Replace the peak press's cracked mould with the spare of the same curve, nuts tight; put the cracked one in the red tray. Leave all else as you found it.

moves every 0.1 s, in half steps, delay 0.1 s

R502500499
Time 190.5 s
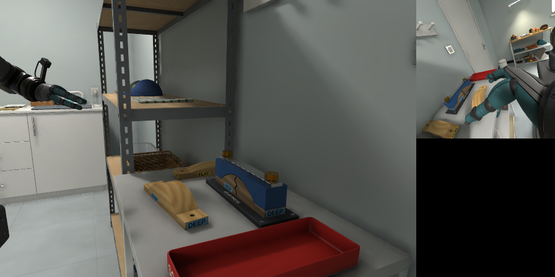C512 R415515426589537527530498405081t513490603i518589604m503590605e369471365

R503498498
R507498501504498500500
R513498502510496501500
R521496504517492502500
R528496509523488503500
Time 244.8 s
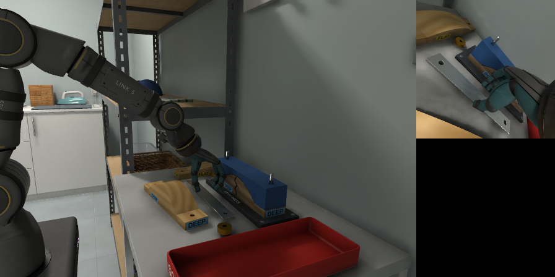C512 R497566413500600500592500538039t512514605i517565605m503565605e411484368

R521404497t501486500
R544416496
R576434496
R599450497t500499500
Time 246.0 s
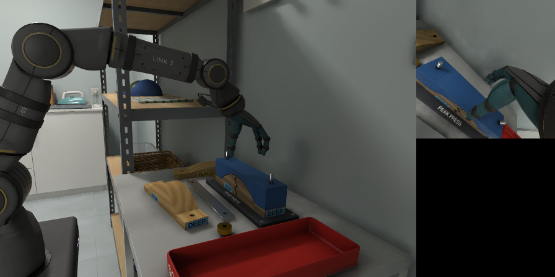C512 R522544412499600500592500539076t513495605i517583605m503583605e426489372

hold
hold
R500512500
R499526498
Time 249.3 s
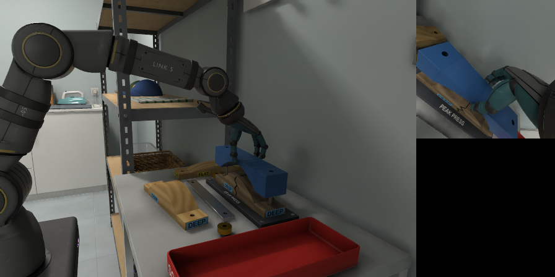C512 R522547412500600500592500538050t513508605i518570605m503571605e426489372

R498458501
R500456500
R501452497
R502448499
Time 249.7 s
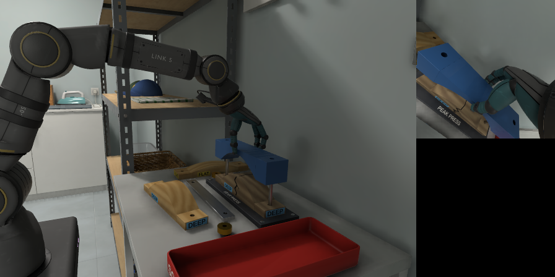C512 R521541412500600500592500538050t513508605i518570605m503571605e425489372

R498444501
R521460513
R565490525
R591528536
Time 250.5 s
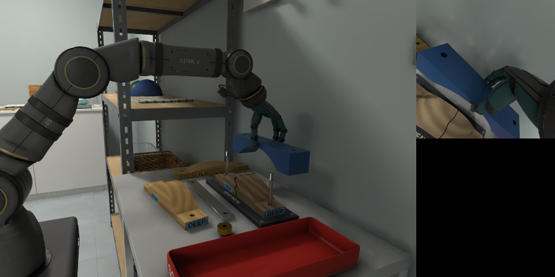C512 R536541418499600500592501539050t513508605i518570605m503571605e440499377

R532598512
R523586508
R514566504
R505542502
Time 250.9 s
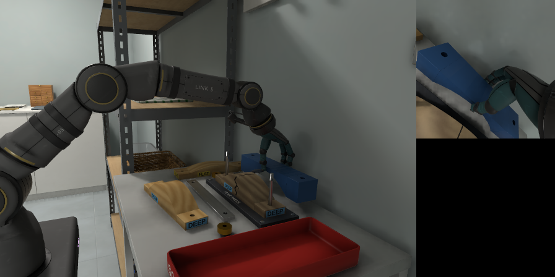C512 R542557420499600500592501539050t513508605i518570605m503571605e446505380

R502524499
hold
hold
hold
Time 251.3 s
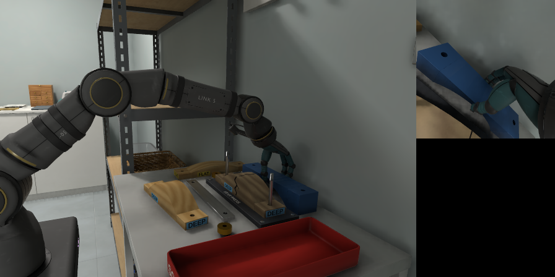C512 R543564421500600500592500539050t513508605i518570605m503570605e447506380

R500500500t503530494i499480497m501489498
R500498500t501510499i500493499m500496499
Rt500499500i500501500m500501500
R500496500t500499500i500501500
Rt500499500i500502500m500502500
R499494498t500499500i500502500m500503500
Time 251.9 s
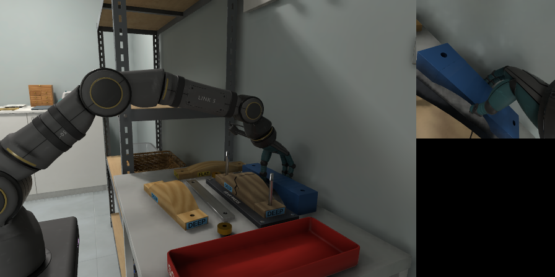C512 R543563421500600500592500538054t513505604i518572605m503572605e447506380

R501488497t500495499i500506500m500506500
R499480498t500490499i500510500m500510500
R498460497503500501500t500489500i500512500m500512500
R493440495505500502500t500494500i500507500m500507500
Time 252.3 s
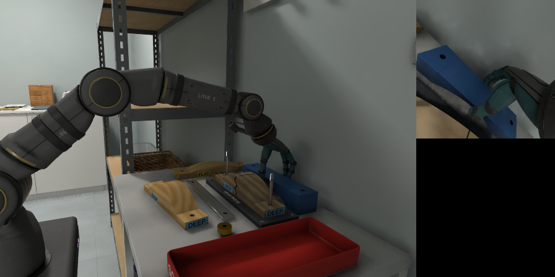C512 R543561421500600500592500538069t513498604i518580605m503580606e447506380

R481434488517500506500i500501500m500502500
R466442480527500512500t500501500
R452458472539500517500
R440470467546500520500
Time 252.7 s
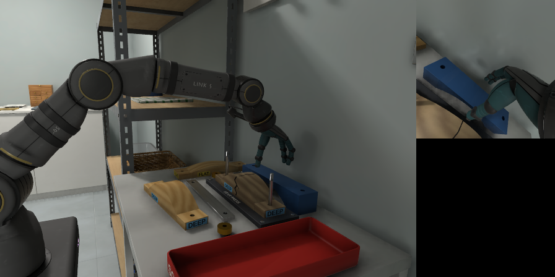C512 R539551419496599511592500538077t513495604i518584606m503584606e445502377

R435480463551500522500
R434486464551500522500
R440490467548500519500
R449498471541500516500
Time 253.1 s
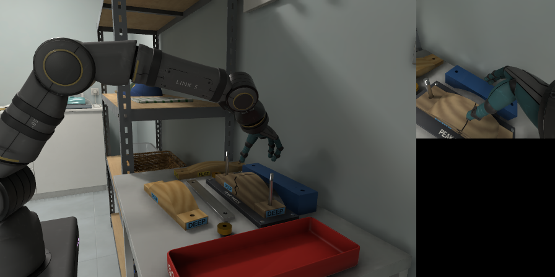C512 R528548414484591538592500538077t513495604i518583606m503584606e438495366

R466508480530500513500
R480516489518500508500
R491516496
R496514498
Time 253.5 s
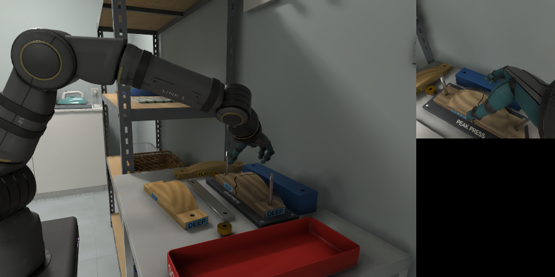C512 R522549411479582553592499538077t513495604i518583606m503584606e434493360

hold
hold
R502502499
hold
hold
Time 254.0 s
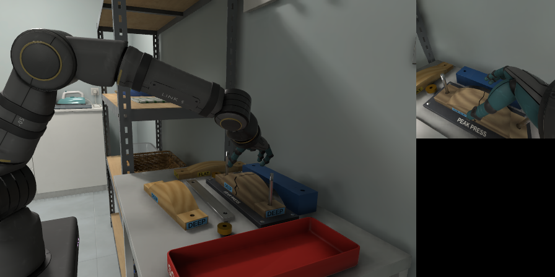C512 R522550411478582553592500538077t513495604i518583606m503584606e435493360

hold
R502512499
R503526498
R503542498
R503552498498500501500
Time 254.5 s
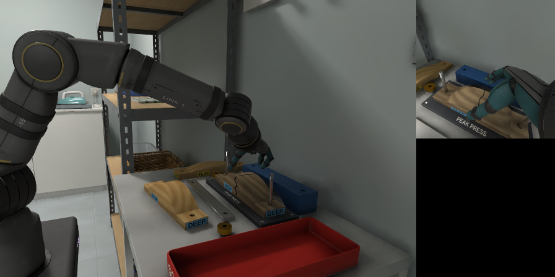C512 R522553411478582553592500538077t513495604i518583606m503584606e435493359

R502550499
R500540500
R500524500
hold
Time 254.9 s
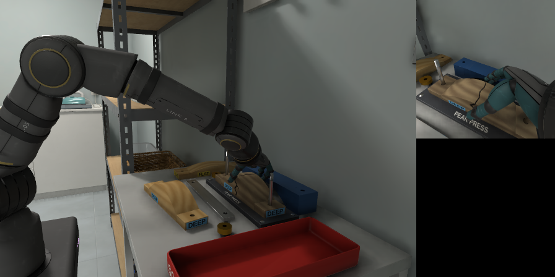C512 R522561411478582553592500538077t513495604i518583606m503584606e438495359

hold
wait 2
Rt500507501i500495500m501495500
Rt500512501i500490500m501490500
Rt500512500i500489500m500489500
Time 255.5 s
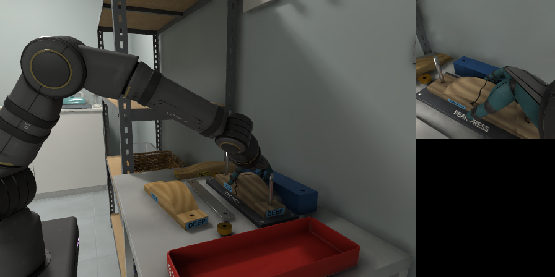C512 R522562411478582552592500538074t513496604i518582606m503583606e438495358

Rt500510500i500490500m500489500
Rt500509500i500490500m500488500
Rt500496500i500502500
Rt501514499i500494500m500497499
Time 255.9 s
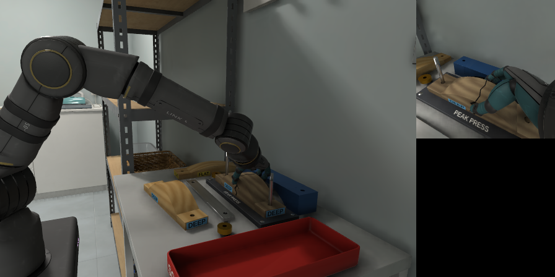C512 R522562411478582552592500538052t513506605i518570606m504570606e438495358

Rt502531495i499485498m500494498
Rt503542489i499476495m500490497
Rm500488497
R499496498t503540488i500474494m500485496
R496490498
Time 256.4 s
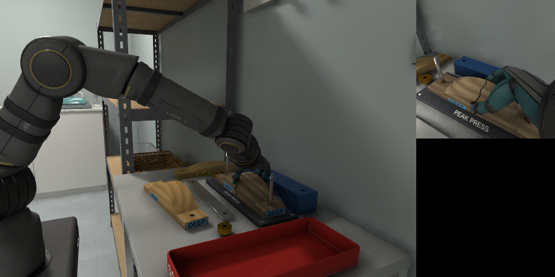C512 R522562411478582552592500538050t513508605i517570606m503571605e438495358

R496478498
R496462498
R499450498
R498440497
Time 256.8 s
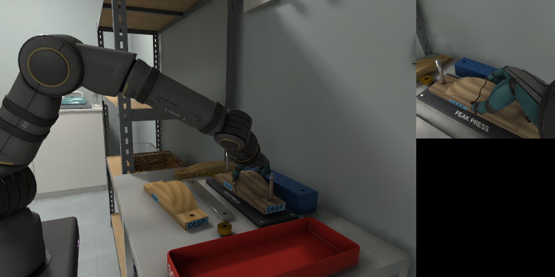C512 R522558411478582552592500538050t512509605i518571606m503571605e436494359

R500436496
R501426493
R501424493
R502430495
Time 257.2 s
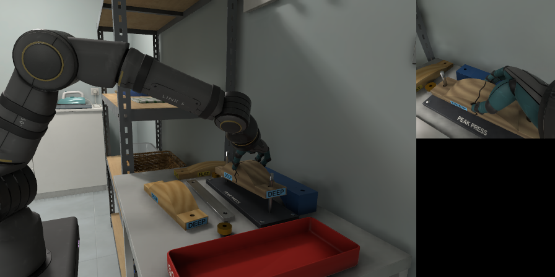C512 R521550411478582552592501538050t511509605i518571606m503571605e434492360

R502422495
R504416495502500499500
R503426485500508500500
R503440464500522500500
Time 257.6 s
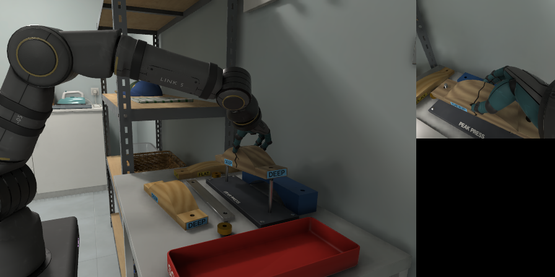C512 R522539411478582552592500538050t511509605i519571605m503571605e432491361

R499460438500540500500
R500474410501552497500
R494492409502558499500
R492500413500560500500
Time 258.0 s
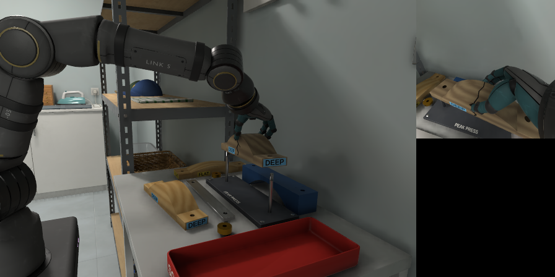C512 R522532403488582556598500521050t512508605i519570605m503571605e425488361

R491502411500560500500
R491502411500560500500
R491502411500560500500
R491502411498560501500
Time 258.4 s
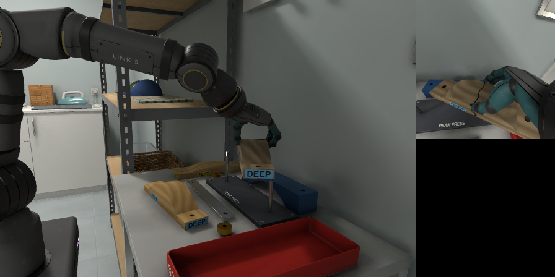C512 R521532388508582557599500486050t511508605i519570605m503571605e414485362

R492502413498560501500t506540488
R492502413500560500500
R495506413500560500500
R495512413500560500500
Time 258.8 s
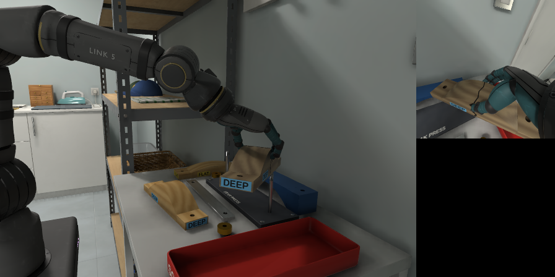C512 R520533371529582549586500449050t512508605i519570605m503571605e405484363

R495526413498560501500
R493546414498560501500
R495562418500560500500
R495570422500556500500
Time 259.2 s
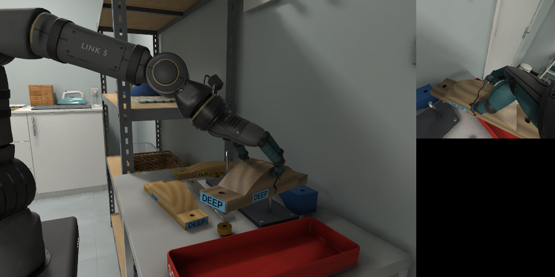C512 R520537358542582538566500425050t513508605i519570605m503571605e404484363

R498566435499548498500
R497556451499534498500
R499540470499522498500
R499526487
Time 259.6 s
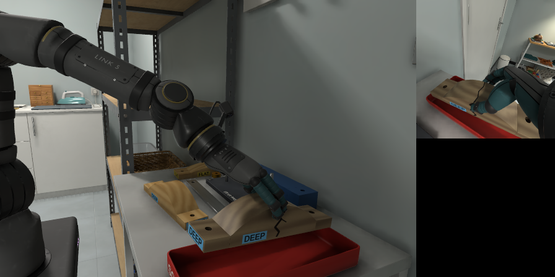C512 R519549346552582523541500409050t513508605i519570605m503571605e410484362

R500514496
hold
hold
hold
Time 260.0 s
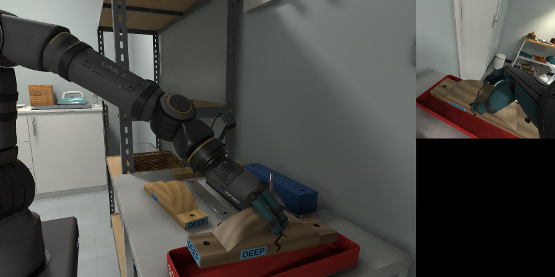C512 R519552344553582522538500408050t513508605i519570605m503571605e411484361

hold
hold
R499502498502500496500
R497508499505500493500
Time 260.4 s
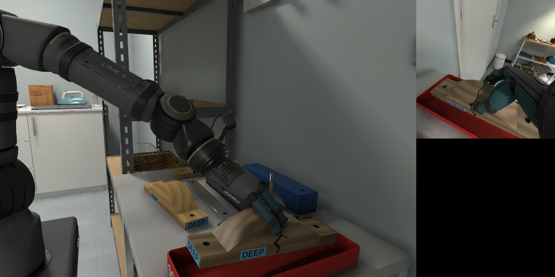C512 R519552344553582522538500408050t513508605i519570605m503571605e411484361

R495520498506500490500
R494530501507498489500
R495540503
R497542502
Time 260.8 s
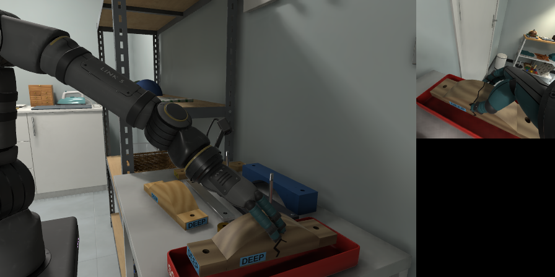C512 R519555344557579524538500408050t513508605i519570605m503571605e410484361

R499534503501500497500
R500524500
hold
hold
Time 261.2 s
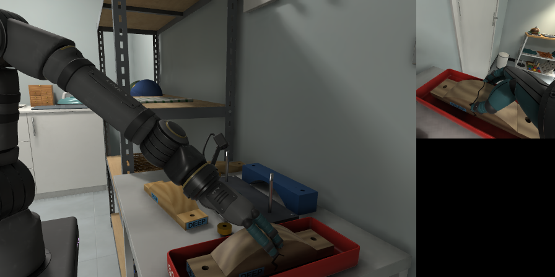C512 R518561345559577525539501408050t513508605i519570605m503571605e413485360

hold
R500500500
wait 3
Rt502521497i499487499m500493499
Rt499500500i500499500m500499500
R502498499t500499500i500501500m500501500
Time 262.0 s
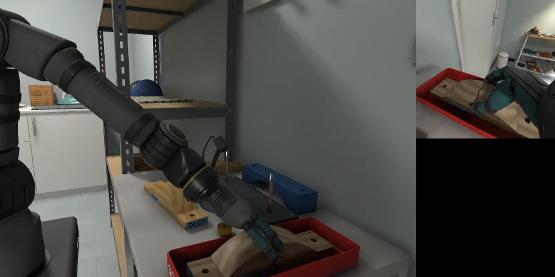C512 R518562345559577525539501408050t513508605i519570605m503571605e413485360

Rt500499500i500502500m500502500
R502496499t501500500i500503500m500503500
R502494499t501499500i500503500m500503500
R500486500t501492499i500508500m500508500
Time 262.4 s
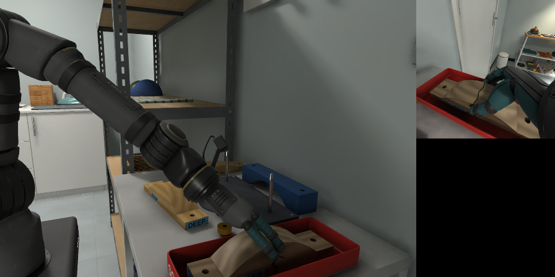C512 R519562345559577525539501408055t512504605i519572605m503573605e413485360

R500476500t501487499i500512500m500513500
R496458505500496500500t500490499i499511499
R491446512501488502500t500496500i499504500m501505500
R478450531499474503500i499499500m501499500
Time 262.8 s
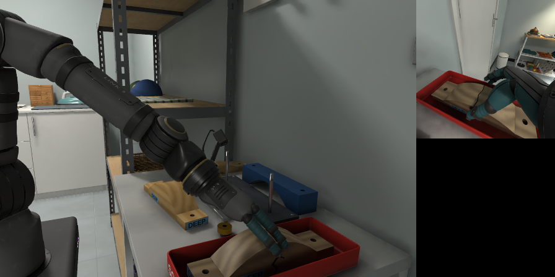C512 R518557345558577526540501408079t513493604i518585605m503585605e409484362

R467464547499458503500t500502500
R459480558498448501500
R458488560498444501500
R456492564498442501500
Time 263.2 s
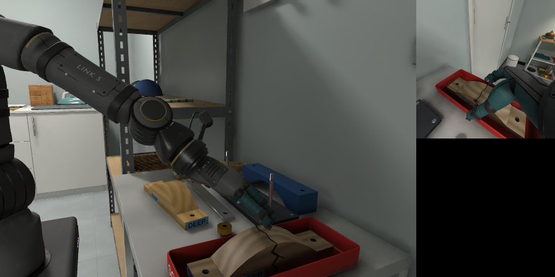C512 R513551352551578536556501417076t513495604i518583606m504584605e402483363

R453496568498438501500
R449498573499436503500
R448502575498434504500
R448502575498434504500e477524410
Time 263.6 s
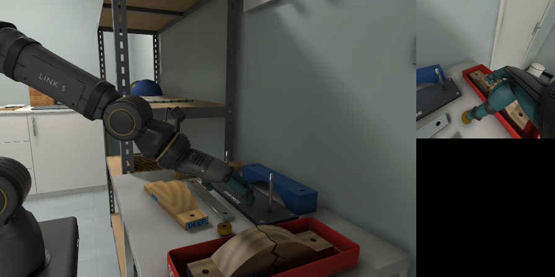C512 R505550363537578550581500441076t513495604i518583606m504584605e393485353

R448500575497434502500e487526416
R448498575498434501500e496528420
R449498577498434501500e506530425
R449498577498434501500
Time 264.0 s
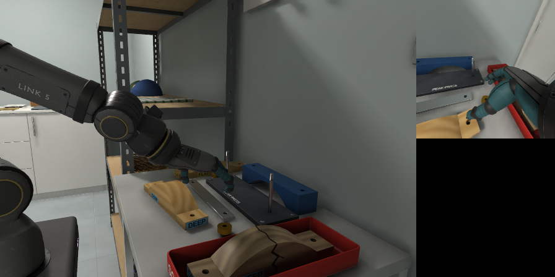C512 R495550376515580558597500475076t513495604i518583606m504584605e390489339

R449498577497434499500
R448496575497434499500
R448496575497434499500
R452498573498438501500
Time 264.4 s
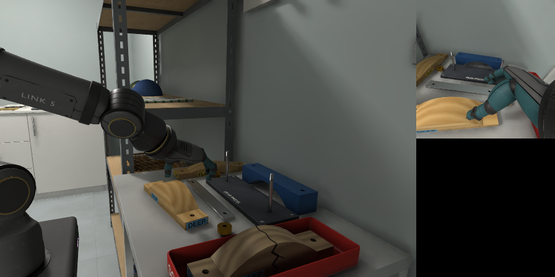C512 R484550391489581558598500518076t513495604i518583606m504584605e395494326

R456500569498442501500
R466508554498456501500
R477516536500470500500
R488520519500484500500
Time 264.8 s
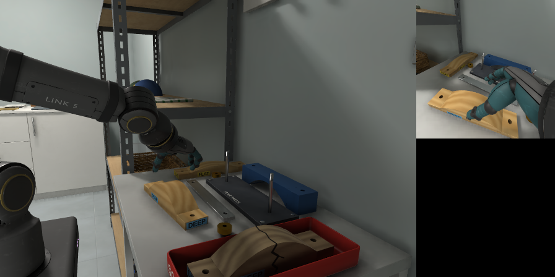C512 R477550400473582551589501546076t513495604i518583606m504584605e402496323

R496518509
R499512503
hold
hold
